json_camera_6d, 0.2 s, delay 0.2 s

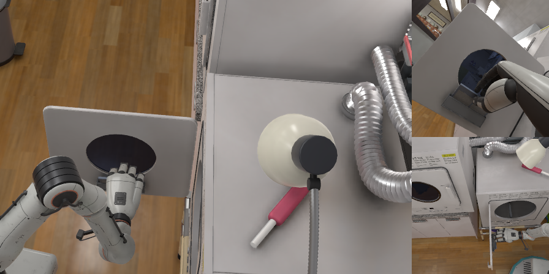R -277 139 2068, -4 -17 98, 7 -98 -17, 12, tips 22 50 177, 31 83 179, 6 82 178, -18 81 172, -40 80 155. Camera 2492, 9 -63 -77
{"arm": {"position": [-0.277, 0.139, 2.068], "rotation": [-0.997, -0.057, -0.055, 0.066, -0.984, -0.168], "gripper": 0.012, "thumb": [0.022, 0.050, 0.177], "index": [0.031, 0.083, 0.179], "middle": [0.006, 0.082, 0.178], "ring": [-0.018, 0.081, 0.172], "little": [-0.040, 0.080, 0.155]}}

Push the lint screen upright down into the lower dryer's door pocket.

{"arm": {"position": [-0.277, 0.134, 2.063], "rotation": [-0.995, -0.077, -0.057, 0.089, -0.961, -0.262], "gripper": 0.008, "thumb": [0.021, 0.052, 0.176], "index": [0.030, 0.081, 0.178], "middle": [0.006, 0.080, 0.178], "ring": [-0.018, 0.082, 0.172], "little": [-0.040, 0.082, 0.155]}}
